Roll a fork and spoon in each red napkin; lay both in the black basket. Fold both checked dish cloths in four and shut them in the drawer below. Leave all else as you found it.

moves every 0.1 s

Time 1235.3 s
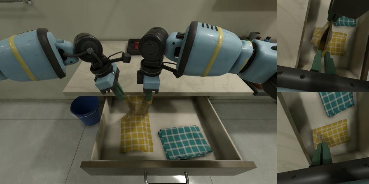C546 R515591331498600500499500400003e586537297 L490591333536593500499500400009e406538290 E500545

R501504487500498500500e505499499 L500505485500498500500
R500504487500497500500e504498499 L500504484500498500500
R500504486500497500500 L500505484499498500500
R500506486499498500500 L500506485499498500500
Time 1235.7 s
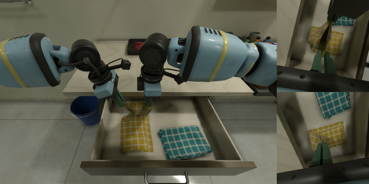C546 R515593325498600500503500400003e589537297 L490593326536593501503500400009e403537289 E500545

R500508487 L500508486
R500511487498499500500 L500511486499499500500
R500512487 L500513486498499500500
R500513488498499500500 L500512487498499500500
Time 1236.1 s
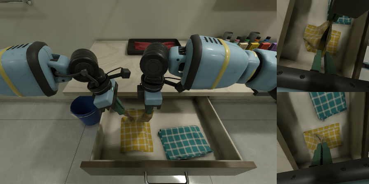C546 R515597319498600498504498400003e590539297 L490597319536593500504498400009e401539287 E500545

R500513487 L500512487498500500500
R500513487498499500500 L500513486498500500500
R500512487 L500513486498499500500
R500512488498500499500 L500512487
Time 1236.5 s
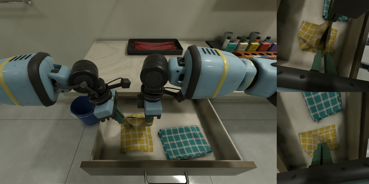C546 R515603314498600496505496400003e591543297 L490603314536593498505495400009e399542287 E500545

R501514489498500499500e500504500 L500514490498500500500
R500514492 L499515492
R500515493498500500500 L500516493498500499500
R500515493 L500515493
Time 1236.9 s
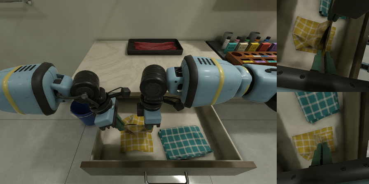C546 R515609310499600493505493400003e591545297 L490609310537593495505493400009e399545286 E500545

R500515493498500499500 L500516493498500499500
R500514493 L500515493
R500515493498500499500 L500515493499500500500e500505500
R500515493 L500515493498500500500e500505500
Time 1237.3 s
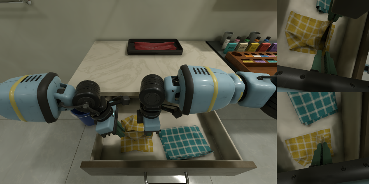C546 R515616306500600490505490401003e590549297 L490616306537592493505491401009e398549286 E500545

R500515495498500500500 L500515495498500499500e499507499
R500514496498499500500 L500514497498500499500
R500513497498499500500 L499514497498500500500
R500513497498500500500 L500513497498500500500
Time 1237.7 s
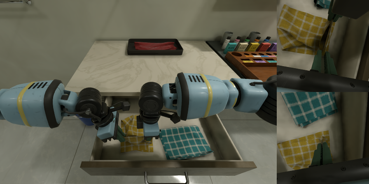C546 R515622305501599488506488401003e590553296 L490622304538592490505487401009e399552286 E500545

R500514496497500500500 L500514497498500500500
R500513497498500500500 L500512497498500500500
R500508498 L500507498
hold
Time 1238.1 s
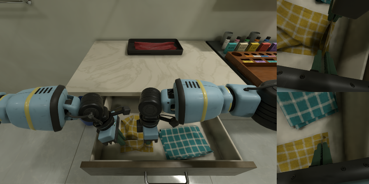C546 R515627303501599485506485401003e589557296 L490627303538592488505485401009e399555286 E500545

L500500500
hold
R500500501499500500500
hold
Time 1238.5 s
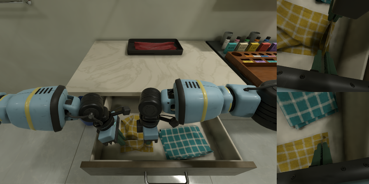C546 R515627303501599484506484401003e589557296 L490627303538592488505485401009e399555286 E500545

R500500499 L500500499498500500500
R500501497498500500500 L500501496497502501500
R500502496497499500500e497498501 L500502493496503501500
R500502496497499500500e497499501 L501501492495503501500
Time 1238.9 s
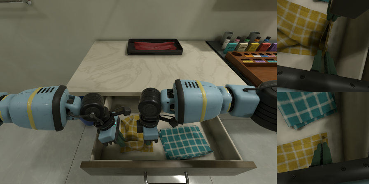C546 R515628302501598482506482402003e589557296 L490628302537591483503481402009e400556286 E500545

R500502496497499499500 L500501493495502502500
R500503496497499499500 L500501493495502502500
R500503497497499500500 L500502493496502501500
R500503497497500500500 L500503495497501500500
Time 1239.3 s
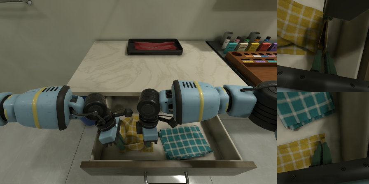C546 R515628301502597478507477403003e588557296 L490628298534591476501474403009e402556287 E500545

R500503497497500500500 L500504496
R500504497498499500500 L500504496498500500500
R500504497498499500500 L500504496497500500500
R500504498498499500500 L500504497
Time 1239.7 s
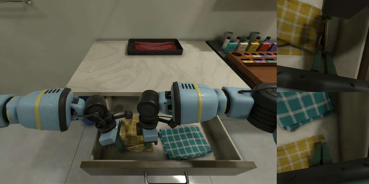C546 R515630300502597474508474404003e588559296 L490630297534590472501470405009e402558287 E500545

R500503499498499500500 L500503498499500500500
L500501498499500500500
hold
R500500500 L500500500
hold
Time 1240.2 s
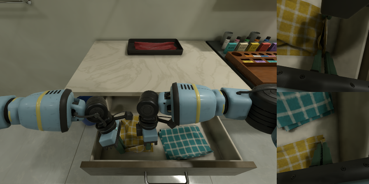C546 R515631299502596472509472404003e587560296 L490631296534589471500469405009e402559287 E500545

R500502500 L500502501
R500505500 L500505501
R500506500499500500511 L500506500499500500513
hold
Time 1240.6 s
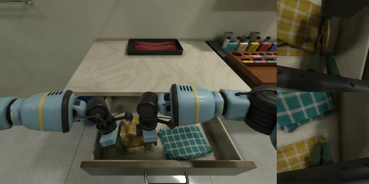C546 R515633299502596472509472405012e587561296 L490633296534589470501468405022e402560287 E500545

R500501499498500499511 L500500499498500500505
R500499497498500499500 L500499497498500500500
R500499497498500500500 L500499497498500500500
R500499497497500500500 L500499497498500500500
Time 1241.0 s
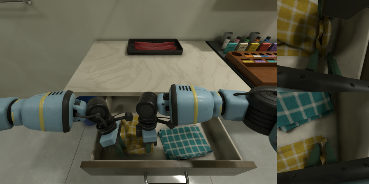C546 R515632298503595469509469405016e586561296 L490632295535588468501466406024e403560287 E500545

R500495498498501500503 L500495498499501500503
R500487500502501500500 L500488501501501500500
R500481502504501500500 L500482504503500500500e497486501
R500480502503501500500 L500480504503500500500e497484501
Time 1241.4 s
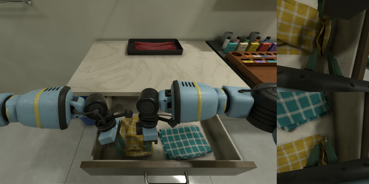C546 R515626298502596471507471405019e588559296 L490627296534589470500468405027e402557287 E500545

R500478505504501501503 L500477507504500500503
R500473511506501501500 L499473513506500500500
R499468514507502500500e503476502 L499469517507500500500
R499468515507502500500 L499468517507500500500
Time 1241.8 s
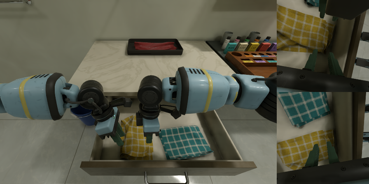C546 R515614303501598480505480402022e589551297 L490614302535591478500476403030e400550287 E500545

R499468515508501500504 L499468517508500500504
R500468515508501500500 L499468518508500500500
R504470513507501500500 L497470516507500503500
R510474511505502500500 L491474512505500508500e506474502
